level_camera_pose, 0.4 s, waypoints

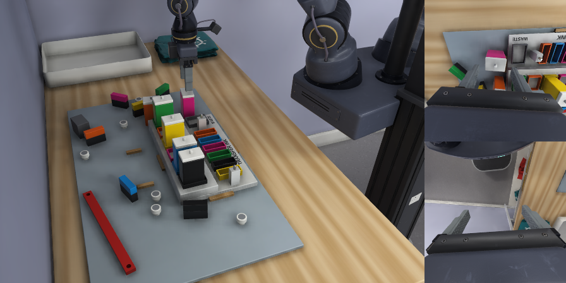R 327 262 1292, 0 100 0, -87 0 -50, 110. L -74 519 1002, 0 100 0, 23 0 -97, 66. Base. Camera 644, 0 59 81, 100 0 0
R582566573500600500413500450110 L482630500500600500523500403066 B500500500

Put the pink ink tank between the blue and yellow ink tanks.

R582565573500600500413500450110 L481641500500600500523500403066
